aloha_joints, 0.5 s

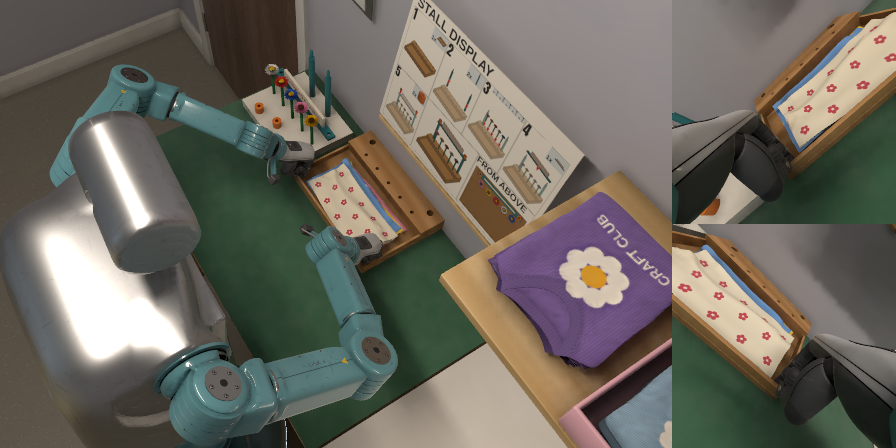R joints 64 11 -92 84 20 -74 86, 508 5 30, 0 0 -100, 100 0 0, 0, tips 21 44 81, 17 50 125, 6 44 75. L joints 55 56 -80 100 27 -48 65, 511 292 28, 0 0 -100, -100 0 0, 0, tips 21 -44 80, 17 -48 125, 6 -44 74. Torso joints 314. Base. Camera 64 -550 1399, 28 42 -86, 85 -53 2
[0.968, 0.979, -1.390, 1.738, 0.478, -0.846, 1.130, 0.00, 0.021, -0.044, 0.080, 0.017, -0.048, 0.125, 0.006, -0.044, 0.074, 1.119, 0.187, -1.600, 1.468, 0.357, -1.289, 1.500, 0.00, 0.021, 0.044, 0.081, 0.017, 0.050, 0.125, 0.006, 0.044, 0.075, 0.314, 0.000, 0.000, 0.000]

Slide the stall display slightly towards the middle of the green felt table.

[0.939, 1.014, -1.384, 1.803, 0.442, -0.864, 1.166, 0.00, 0.021, -0.044, 0.080, 0.017, -0.048, 0.124, 0.006, -0.044, 0.074, 1.103, 0.199, -1.606, 1.529, 0.338, -1.338, 1.524, 0.00, 0.021, 0.044, 0.080, 0.018, 0.045, 0.124, 0.006, 0.044, 0.075, 0.314, 0.000, 0.000, 0.000]
